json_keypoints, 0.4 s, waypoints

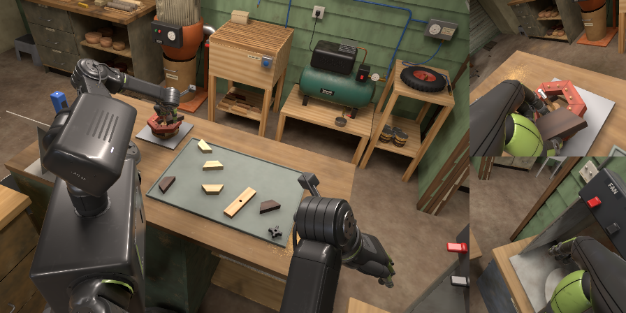R 489 -198 430, 0 0 -100, 100 0 0, 96, tips 15 -12 123, 21 106 124, 4 106 125, -13 107 122, -28 104 102. L 193 731 135, 18 15 -97, 46 -89 -5, 18, tips 15 -24 124, 15 -69 125, 7 -44 63, -10 -42 56, -22 -41 52. Base. Camera 185 -458 991, 18 72 -67, 98 -19 7
{"right": {"points": [489.7, -197.7, 550.0, 431.4, -197.7, 430.2, 547.4, -197.7, 429.9], "thumb": [14.9, -12.0, 123.1], "index": [21.1, 105.6, 124.2], "middle": [3.9, 106.3, 125.3], "ring": [-12.5, 106.7, 121.6], "little": [-28.1, 104.4, 102.2]}, "left": {"points": [172.1, 713.2, 251.8, 202.0, 714.0, 134.0, 184.6, 747.8, 136.0], "thumb": [15.0, -23.7, 124.0], "index": [14.7, -69.2, 125.0], "middle": [6.6, -44.3, 63.3], "ring": [-10.3, -41.9, 56.2], "little": [-21.7, -41.3, 51.5]}, "base": [0.0, 0.0, 0.000]}

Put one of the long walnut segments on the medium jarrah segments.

{"right": {"points": [490.8, -197.5, 549.6, 432.4, -197.6, 429.8, 548.4, -197.6, 429.4]}, "left": {"points": [163.3, 718.9, 228.2, 189.1, 727.0, 110.7, 178.6, 747.3, 112.0], "thumb": [16.2, -40.4, 119.9], "index": [16.9, -54.1, 120.4], "middle": [6.6, -44.3, 63.2], "ring": [-10.5, -42.1, 55.8], "little": [-21.0, -40.4, 52.4]}}
